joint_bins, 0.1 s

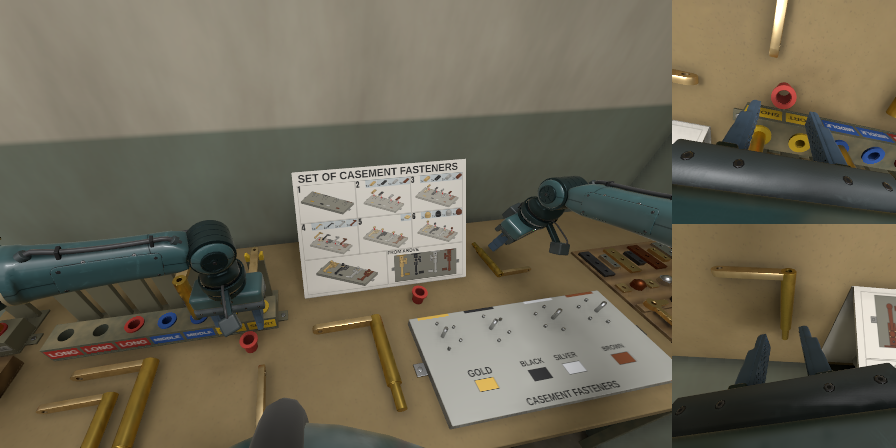R joints 77 64 -96 65 93 -52 -17, 555 -513 83, 33 1 -94, -29 95 -9, 36. L joints 81 34 -101 104 79 -77 72, 425 116 85, 1 0 -100, 0 100 0, 54. Torso joints 483. Base. Camera 113 -14 572, 76 -12 -64, -16 -99 0

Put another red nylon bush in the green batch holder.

126 128 127 128 130 134 139 82 128 128 128 128 128 128 128 126 128 128 128 128
